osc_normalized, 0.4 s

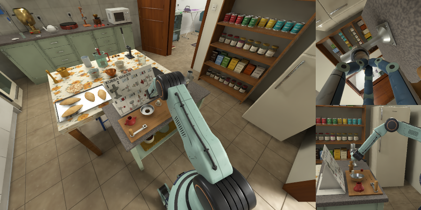R 616 -301 139, 17 -94 -28, 83 30 -48, 3, tips 0 -9 147, 8 5 147, -8 6 147. Base. Camera 41 174 731, 59 -31 -74, -47 -88 0

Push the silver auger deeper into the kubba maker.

[0.017, -0.108, 0.006, 0.000, 0.000, 0.000, 0.95, 0.000, 0.000, 0.000, 0.000, 0.000, 0.000, 0.000, 0.000, 0.000, 0.000, 0.000, 0.000]
